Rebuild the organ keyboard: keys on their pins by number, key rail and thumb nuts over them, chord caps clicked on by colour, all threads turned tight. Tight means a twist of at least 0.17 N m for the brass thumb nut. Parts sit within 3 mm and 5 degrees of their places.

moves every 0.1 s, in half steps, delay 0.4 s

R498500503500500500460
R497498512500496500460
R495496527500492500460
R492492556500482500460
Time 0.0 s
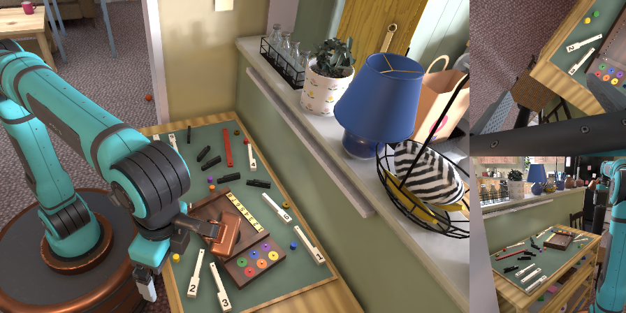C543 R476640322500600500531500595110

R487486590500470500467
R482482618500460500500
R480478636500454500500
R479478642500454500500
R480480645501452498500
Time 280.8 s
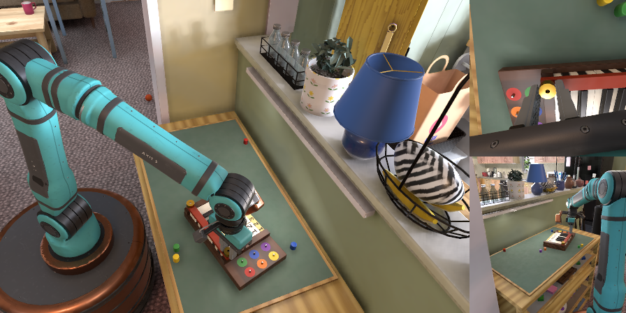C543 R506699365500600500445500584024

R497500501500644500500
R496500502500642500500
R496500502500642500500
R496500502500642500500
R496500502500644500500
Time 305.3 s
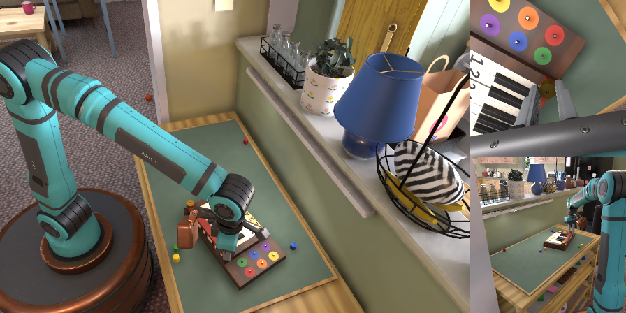C543 R506699365500600500482500402024

R499500502500432500500
R499500502500392500500
R498500499500368500500
R497500501500362500500
R497502501500360500500
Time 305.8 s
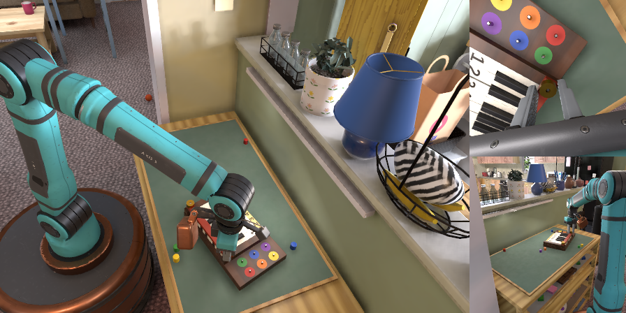C543 R506699365500600500495500400030

R499502502498362499500
R499502502498362499500
R499500502498362499500
R497500501500360500500
R497500501500360500500
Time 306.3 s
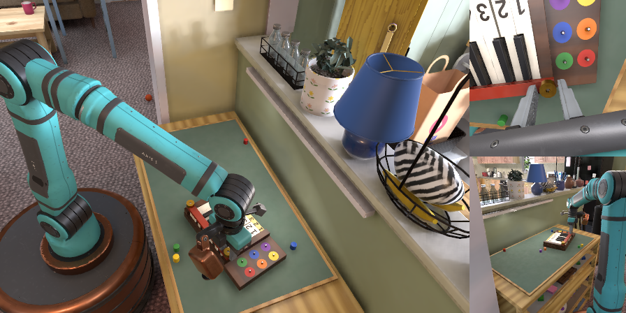C543 R506699365500600500580501440030

R498500499500360500500
R500500500501362498500
R499500502501362498500
R499502502501362498500
R497500501500360500500
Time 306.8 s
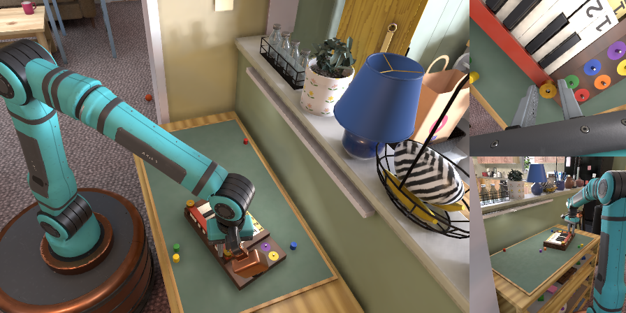C543 R506699365499600500593501536030

R498500499500360500500
R500500500500360500500
R499502502500386500500
R499502502500428500500
hold
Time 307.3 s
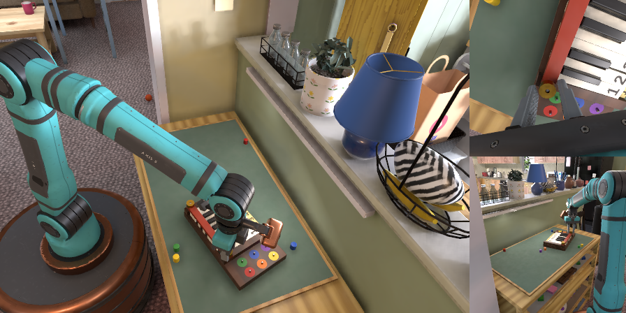C543 R506699365500600500519500598030

hold
R497500501500500500496
hold
R497500501500500500496
hold
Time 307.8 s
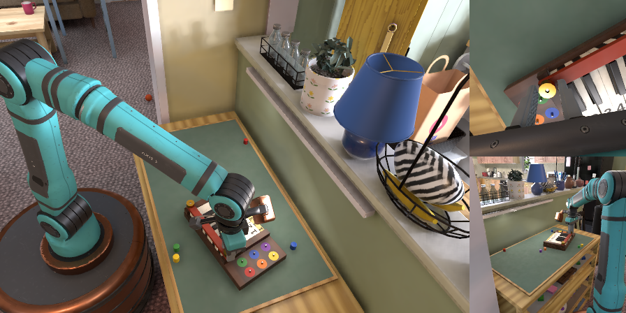C543 R506699365500600500467500595030

R499500502500500500496
hold
R499500502500522500496
R499500502500558500500
R499500502500594500500
R499500502500614500500
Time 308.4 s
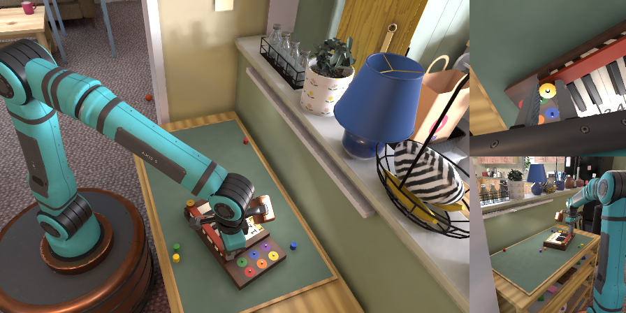C543 R506699365500600500468500595023

R499500502501618498500
R499500502501620498500
R499500502500620500500
R499500502500620500500
R499500502500620500500
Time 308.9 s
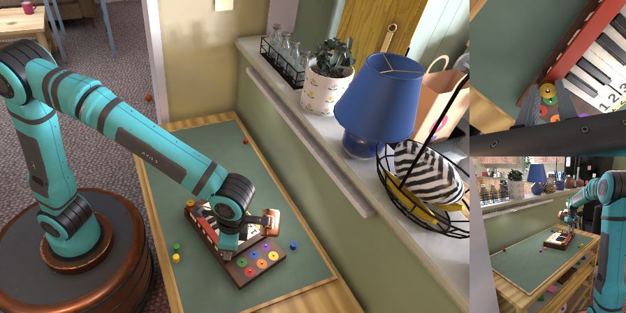C543 R506699365499600500527500596023

R499500502500620500500
R500500500500598500500
R500500500500562500506
hold
hold
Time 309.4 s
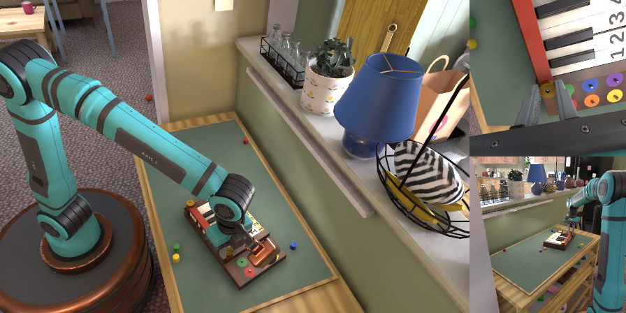C543 R506699365500600500591500541023

hold
R499500502
hold
hold
R499500502500540500500
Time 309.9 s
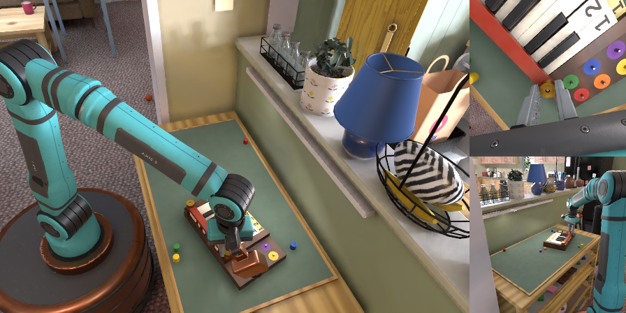C543 R506699365500600500599500516022

R499500502500578500500
R499500502500612500500
R499500502500620500500
R499500502500622500506
R498500499499622502500
R498502499499620502506
R497502501500620500500
R499502502500622500500
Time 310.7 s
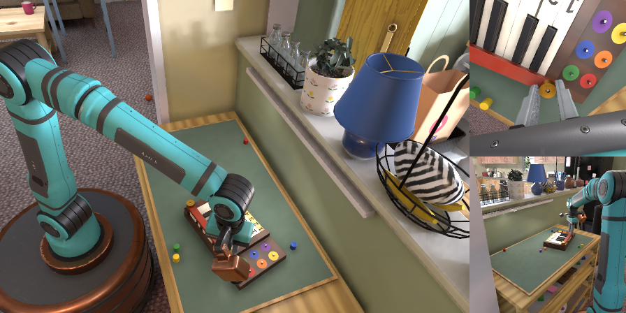C543 R506699365500600501590500457024

R499500502500616500500
R499500502502582501500
R499500502500544500506
hold
hold
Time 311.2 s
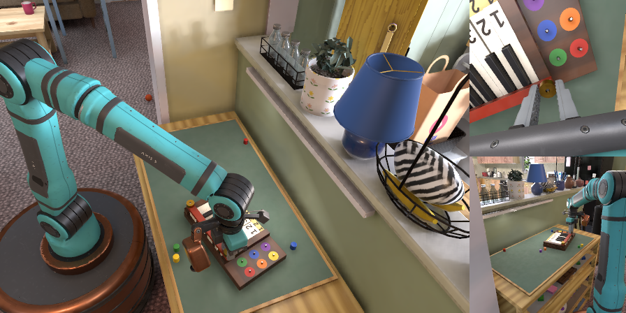C543 R506699365500600500525500403024

hold
R497500501500502500510
R497500501500502500508
hold
hold
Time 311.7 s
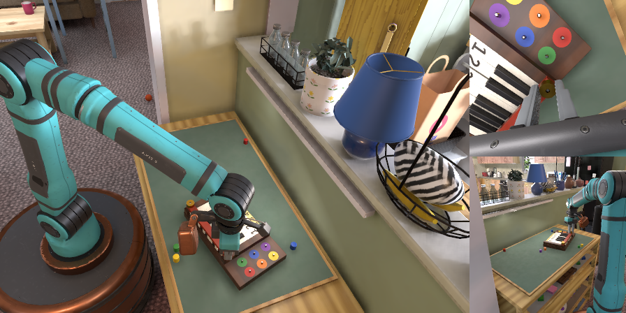C543 R506699365500600500499500400023

R500502500
hold
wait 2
R499488502
R496478502
R486472503500498500500
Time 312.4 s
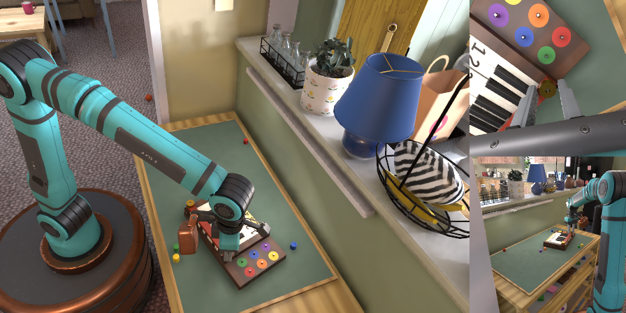C543 R506699365500600500498500400031

R468478502500496500491
R434486504500492500500
R401492505500490500500
R373502509500488500500
R363516510500486500500
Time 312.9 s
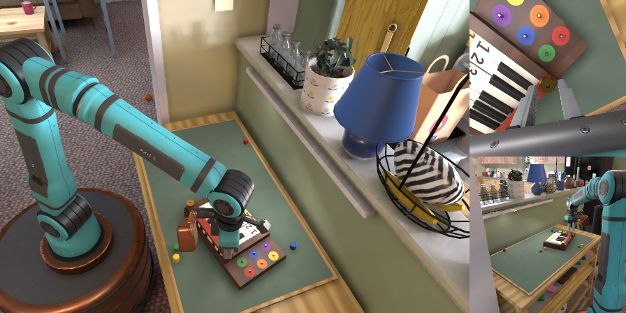C543 R505695365500600500499500400029

R370532510500486500500
R387542508500488500500
R420542505499492502500
R453534504
R480522502499498502500
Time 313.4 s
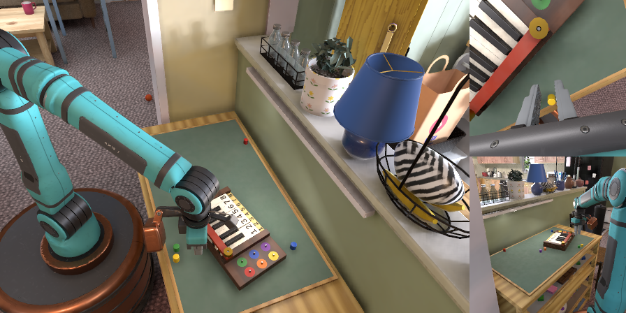C543 R481697366501600500507500400022

hold
hold
hold
R499512502
R499524502
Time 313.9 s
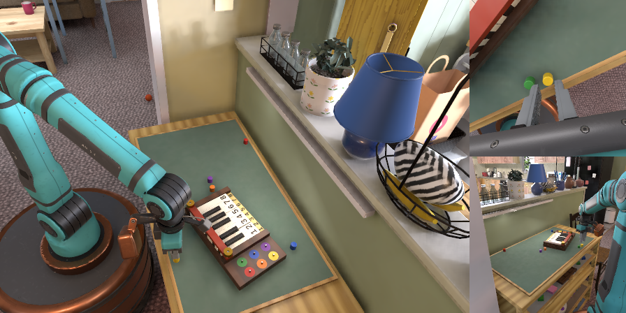C543 R470703366500600500511500401022

R499534502
R499532502
R499530502
R499526502
R499522502
R500518500
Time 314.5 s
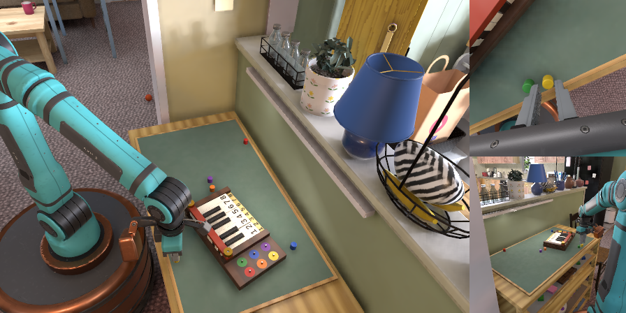C543 R470707366500600500511500401022

R497512501
hold
hold
hold
R499502502500500500478
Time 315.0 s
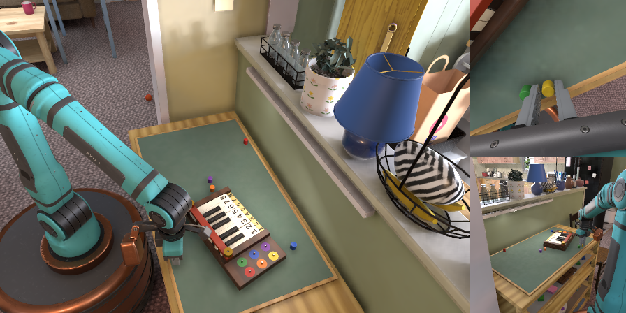C543 R470712366500600500511500401022

hold
hold
hold
hold
hold
R500482500
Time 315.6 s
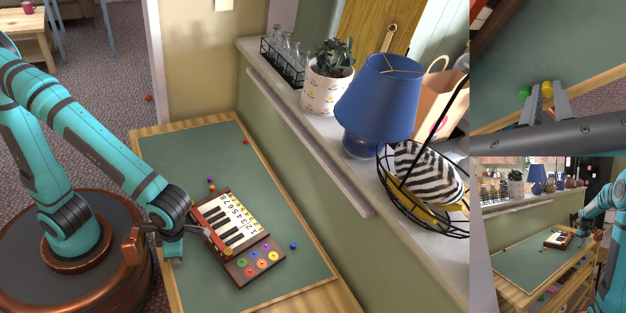C543 R470712366500600500511500401017

R500464500
R502454501
R509458501
R534458502
R563454501
R597450503
R620454503
R636464503
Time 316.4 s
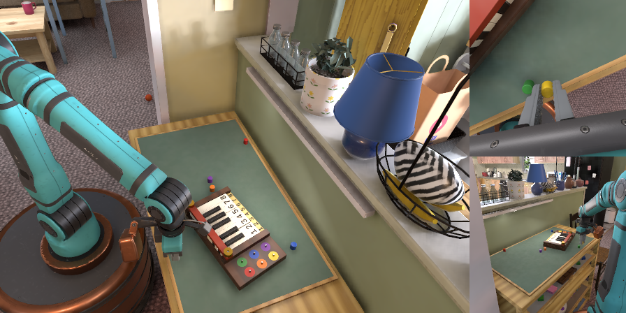C543 R471705366500600500511500401017

R642472502
R642482502
R643488503
R643498503
R643506503
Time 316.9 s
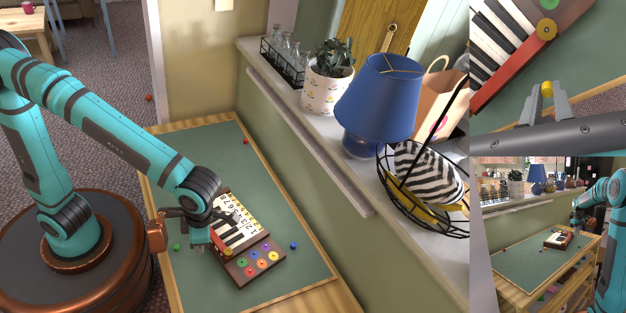C543 R493695367499600500511500401017

R634518502
R618528502
R586536501
R553540502
R525534501
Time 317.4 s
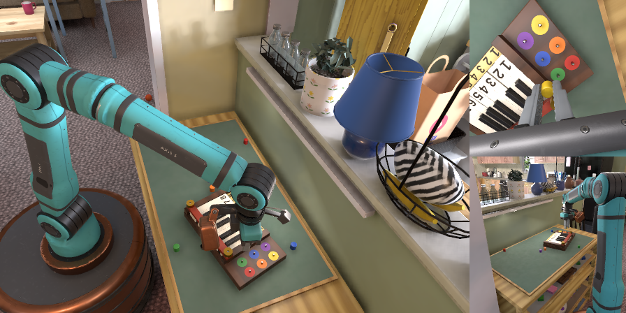C543 R523694368499600500511500401017

R506526501
R500514500
hold
hold
R497506501
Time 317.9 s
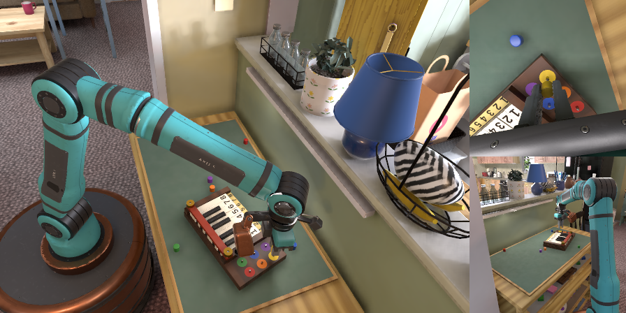C543 R538701368500600500511500401017

R497512501501502503500
R497514501
R500514500
R499516502
R497520501
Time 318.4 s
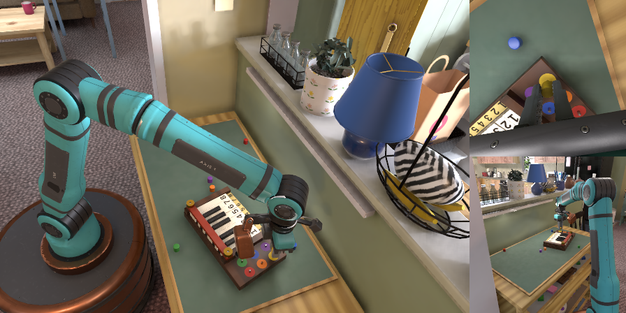C543 R538703368500600500511500401017

hold
hold
hold
R499516502
R499524502
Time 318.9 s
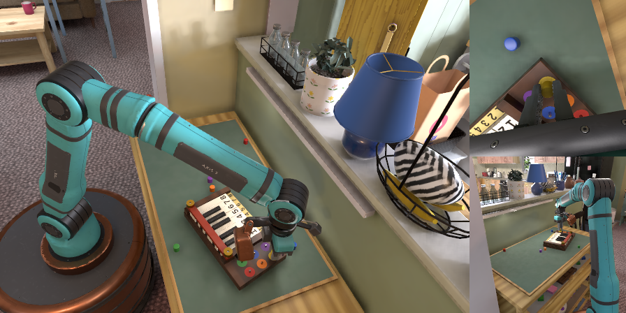C543 R538706368499600500510500401017

R499532502
R499540502
R497546501
R497550501
R497552501
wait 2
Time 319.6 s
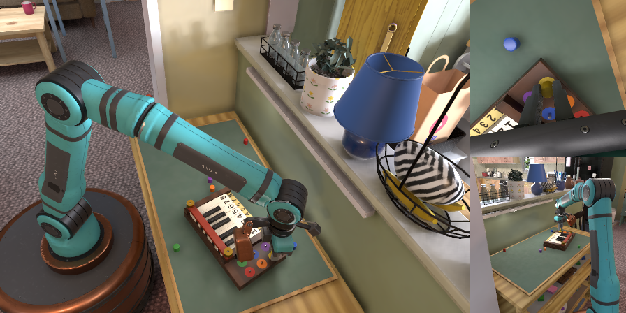C543 R538706368500600500510500401017

hold
hold
R497534501
R497522501
R497508501
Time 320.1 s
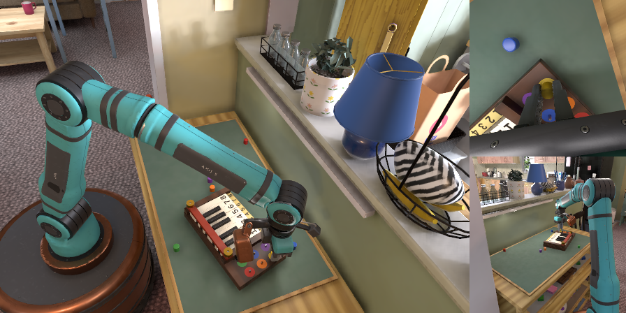C543 R538707368500600500510500401016

R497498501
R497494501
hold
hold
hold
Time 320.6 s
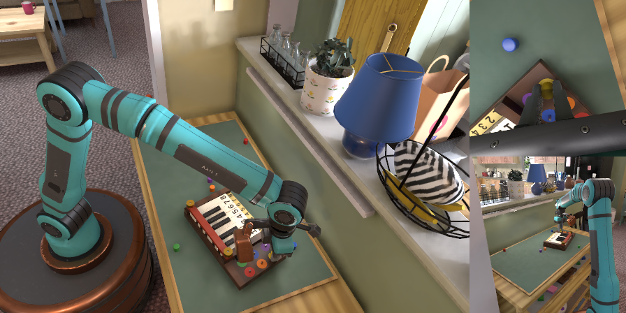C543 R538707368499600500510500401016

R497496501
R497500501500500500510
R499500502500500500508
hold
hold
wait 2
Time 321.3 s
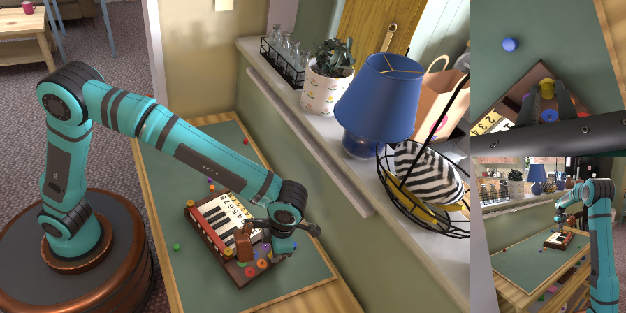C543 R538707368499600500510500401024

R497482501
R497464501500498500500
R499456502500496500500
R502464501500492500500
R509476505500480500500
R514484508501468498500
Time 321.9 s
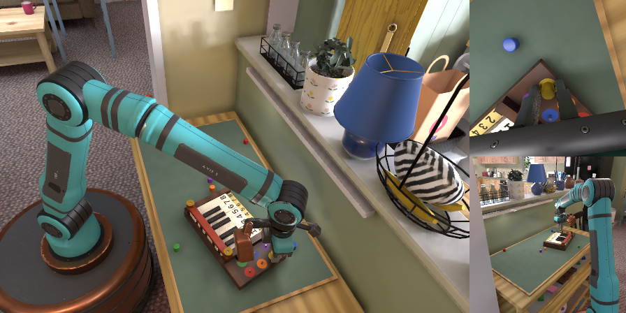C543 R538706368499600500510500401024

R518488513501458498500
R518492513501452498505
R519496514500450500500
R519498514500450500500
R521500515500450500500
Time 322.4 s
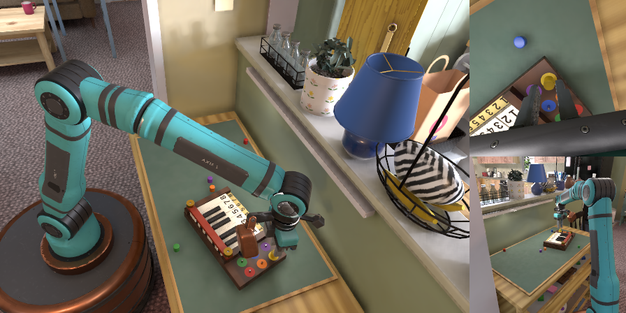C543 R540699369499600500523500403024

R519500514501450498500
R519500514501450498500
R519500514501450498500
R520500512500450500500
R520502512500450500500
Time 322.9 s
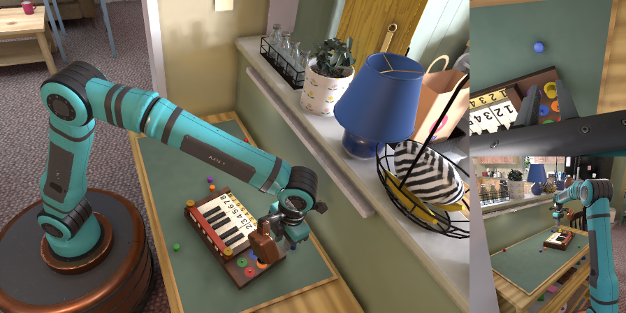C543 R544698372499600500556501417029

R520504512500450500500
R519506514501450498500
R521506515499450497500
R519506514499452497500
R519510514499454497500
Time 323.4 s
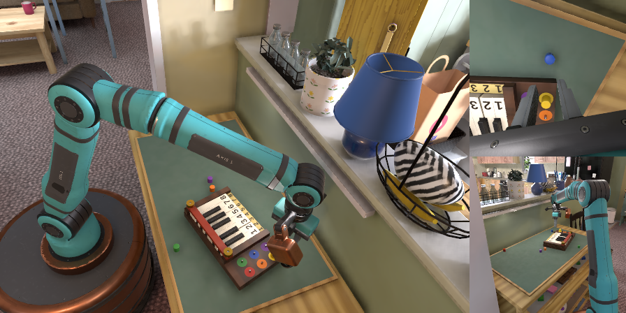C543 R549698375499600500582501443029

R517516510500460500500
R512520507500472500500
R505522503500484500500
hold
R497508501
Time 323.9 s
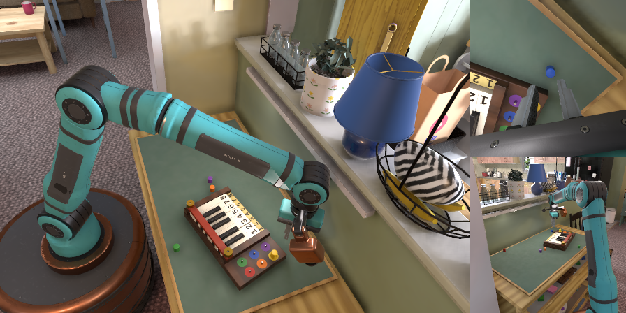C543 R553700378500600500597500475029

hold
hold
R499514502
R499528502
R497538501
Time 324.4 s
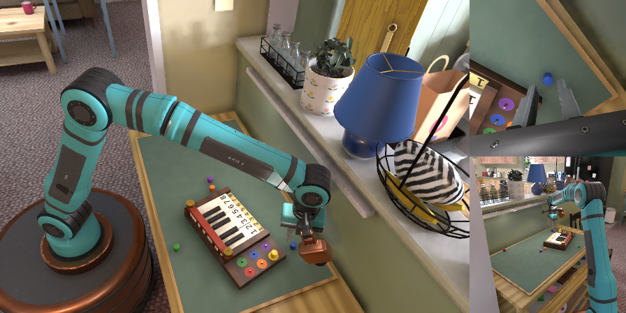C543 R555703378500600500599500485029

R498540499
R497534501
R498530499
R497520501
hold
hold
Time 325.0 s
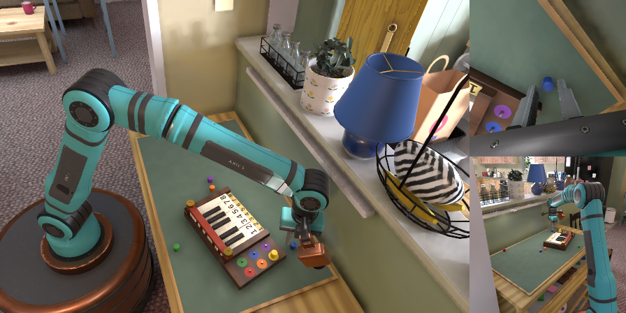C543 R554709378500600500599500485029

hold
R500500500500500500471
hold
hold
hold
hold
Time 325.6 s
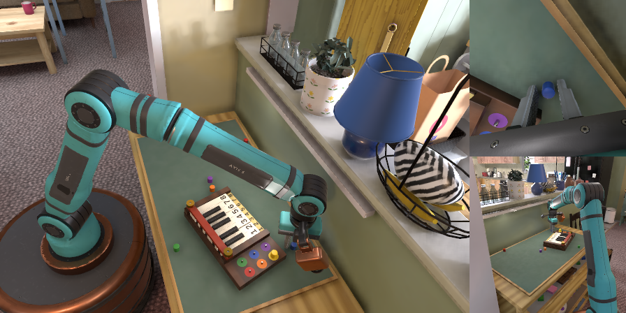C543 R554712379500600500599500485029

hold
R497482501
R496464500
R488452497500498500500
R474456493500494500500
R445458483500486500500
R411458474500478500500
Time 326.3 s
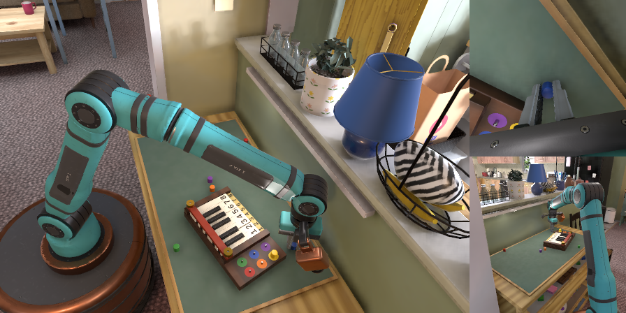C543 R555711379500600500599500485016

R384462464500472500500
R370472463500470500500
R385494465500472500500
R408510474500478500500
R445520483500486500500
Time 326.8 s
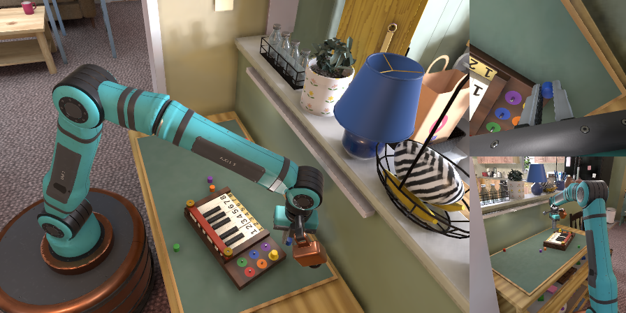C543 R545701375500600500600500493016

R472522492
hold
R497508501
hold
hold
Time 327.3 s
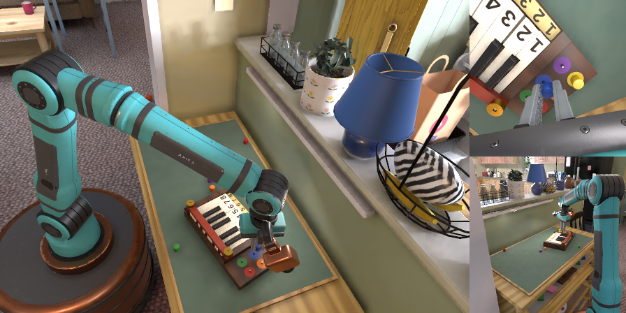C543 R525701369500600500599500510016

R497504501
R497510501
R497512501
R500514500
R500516500
R500520500
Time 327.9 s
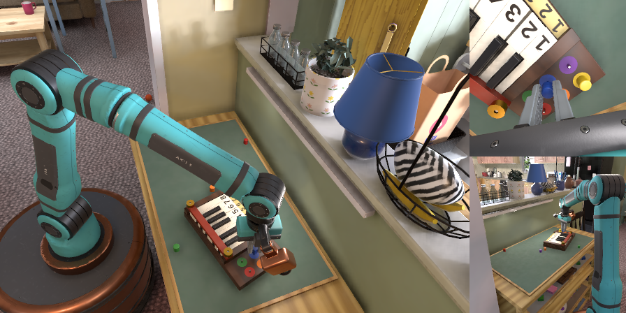C543 R525702369500600500599500510016

R497516501
hold
hold
R497514501
R497522501
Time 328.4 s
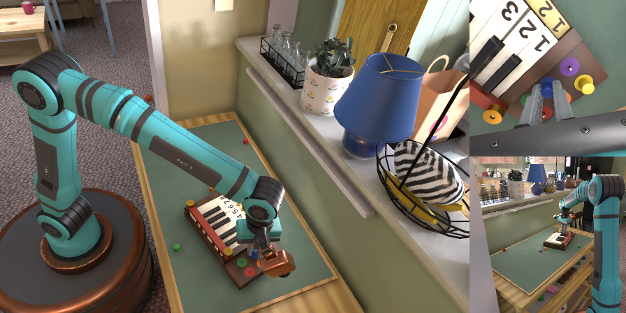C543 R525706369500600500599500510016

R499530502
R499538502
R499544502
R499550502
hold
R497548501
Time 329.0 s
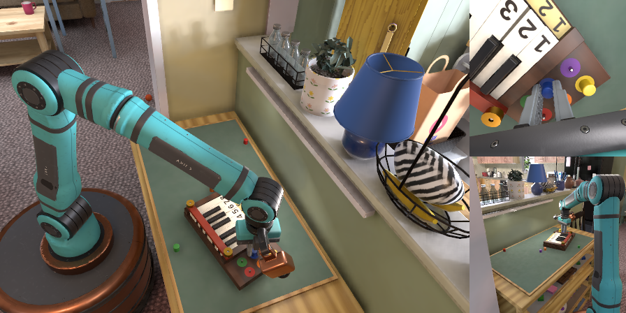C543 R525706369501600500599499510016

hold
hold
hold
R497532501
R497522501
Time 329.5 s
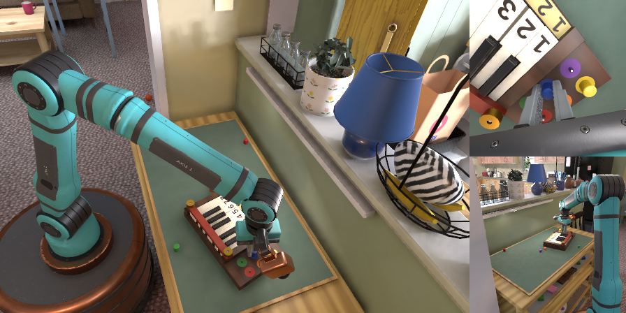C543 R525707369501600500599499510016

R497508501
R497498501
R497496501
hold
hold
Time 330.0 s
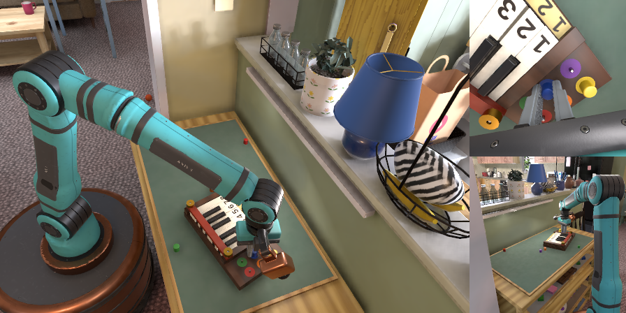C543 R525707369500600500599500510016

R497498501
R497500501499500502510
R497500501499500502506
hold
hold
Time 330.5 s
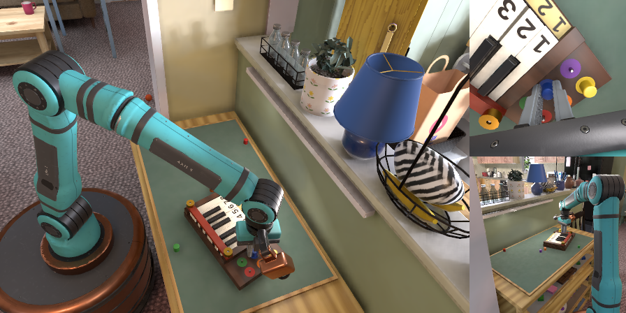C543 R525707369501600500599499510016

hold
hold
R499482502
R499464502
R497456501
R490464501
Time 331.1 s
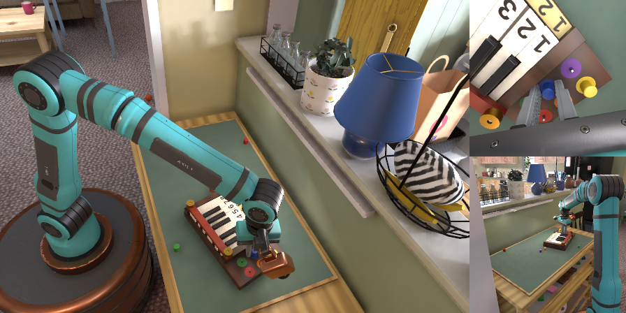C543 R525707369500600500599500510022

R475468503
R452464506500500500507
R419460509
R392462512
R371472515
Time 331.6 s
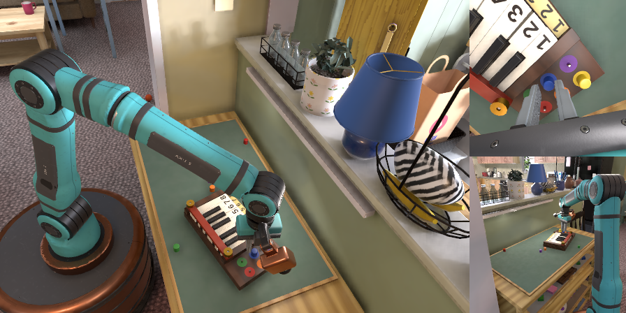C543 R524700369500600500599500510022

R360484518500498500500
R356500517
R357510516
R364522515
R376532516
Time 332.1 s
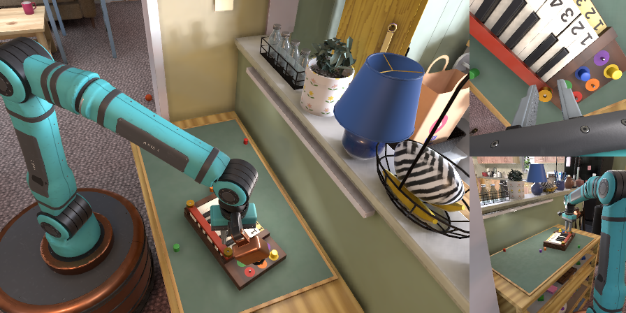C543 R502693371500600500599500510029

R400542514
R425544511
R456538506
R477528503
hold
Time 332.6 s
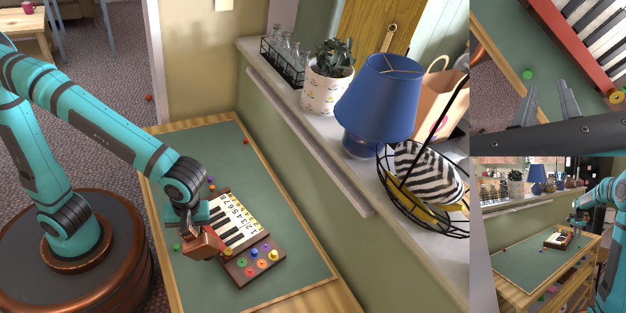C543 R475697374500600500599500511029

R499508502
hold
hold
hold
R498514499
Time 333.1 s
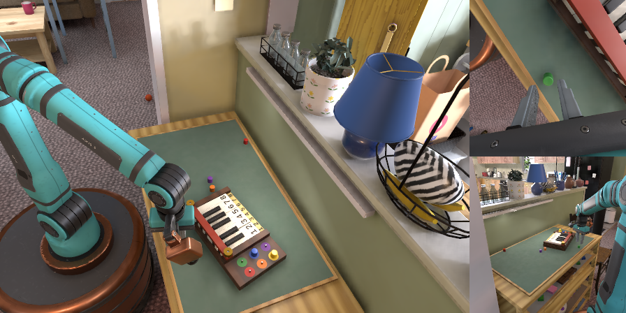C543 R469703374500600500599500511029

R498528499
R498538499
R499540502
R499536502
R499530502
R499520502
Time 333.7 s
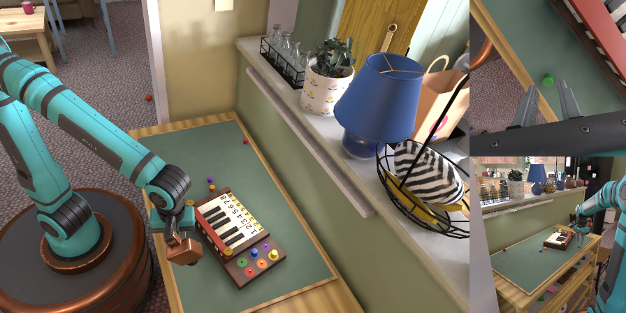C543 R469705374500600500599500511029

hold
R497504501
hold
R497500501500500500471
hold
